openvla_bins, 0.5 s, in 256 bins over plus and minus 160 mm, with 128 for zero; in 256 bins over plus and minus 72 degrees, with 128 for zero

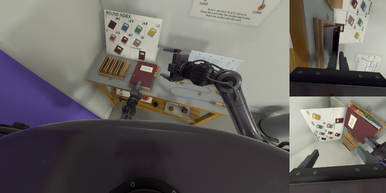R 99 -167 547, -50 -43 75, -5 88 47, 110. L -36 -89 763, 28 -85 45, 1 -47 -88, 8. Base. Camera 707, 0 -42 -91

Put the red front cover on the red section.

128 128 128 128 128 128 255 116 167 108 128 128 128 21 128 128 128
